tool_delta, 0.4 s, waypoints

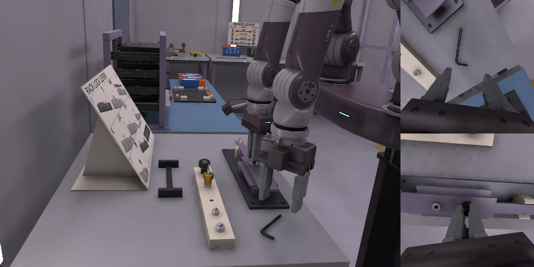R 166 342 876, 1 100 1, -35 0 94, 12. L 174 327 603, 0 100 0, 77 0 -64, 60. Base. Camera 419, 1 31 95, 100 -5 0

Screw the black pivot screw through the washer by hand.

R501499510501500504488 L500500500
